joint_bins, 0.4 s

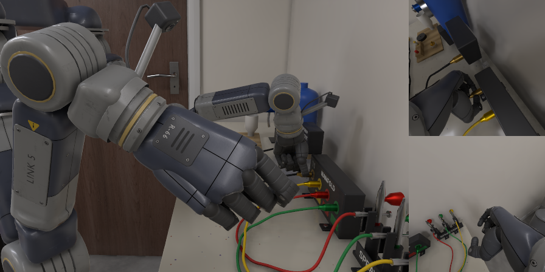R joints 37 33 1 120 28 -102 43, 482 -351 1021, 52 48 -71, 68 -73 0, 16, tips 17 25 106, 17 69 107, 6 43 74, -10 40 66, -21 40 59. L joints -21 60 1 45 -23 -96 109, 657 65 846, 25 -32 -91, -7 -95 32, 0, tips 18 -40 105, 18 -63 107, 6 -45 63, -11 -43 56, -22 -42 51. Torso joints 522. Base. Camera 434 -664 1179, -3 96 -29, 100 4 0

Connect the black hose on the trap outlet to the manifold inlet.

128 128 128 129 128 127 128 45 128 128 128 128 128 128 128 128 128 128 128 128 128 128 128 124 108 126 158 120 132 146 12 126 142 136 125 113 135 128 128 128 128 128 128 128 128 128 128 128 128 128
